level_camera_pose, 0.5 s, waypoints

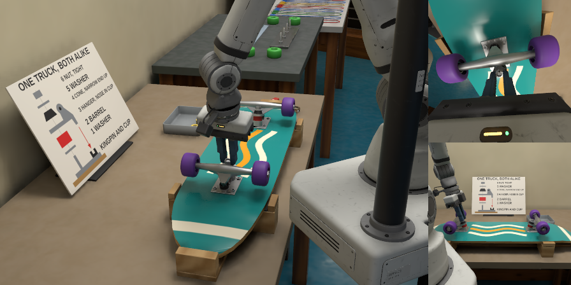R 17 532 1051, 7 97 25, -93 -3 38, 13. Base. Camera 1489, -1 43 90, 100 3 0
R504633513507597525407497538013 B500500500

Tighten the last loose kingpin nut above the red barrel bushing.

R505633512506597525474478594009
